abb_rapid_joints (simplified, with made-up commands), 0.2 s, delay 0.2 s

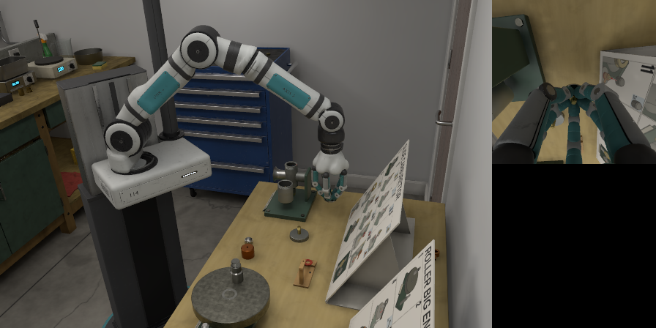R joints -50 39 87 0 53 73, 451 463 87, 0 0 -100, 92 -39 0, 9, tips 0 -13 147, 13 -4 146, 7 10 147, -7 10 147, -12 -4 146. Torso joints 675. Base. Camera 1330 -375 831, -75 47 -46, 56 83 -7
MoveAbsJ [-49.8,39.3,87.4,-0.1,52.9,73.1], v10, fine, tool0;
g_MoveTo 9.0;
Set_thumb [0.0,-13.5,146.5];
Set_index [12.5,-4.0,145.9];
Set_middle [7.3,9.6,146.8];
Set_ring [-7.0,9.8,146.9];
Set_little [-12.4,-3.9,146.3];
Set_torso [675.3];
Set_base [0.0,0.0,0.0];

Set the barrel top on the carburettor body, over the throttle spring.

MoveAbsJ [-55.2,25.8,97.9,-0.1,56.2,78.9], v300, fine, tool0;
g_MoveTo 0.0;
Set_thumb [0.0,-4.0,141.6];
Set_index [3.5,-1.0,140.9];
Set_middle [-1.2,-0.9,139.3];
Set_ring [1.0,-1.7,138.9];
Set_little [-0.4,-0.9,139.3];
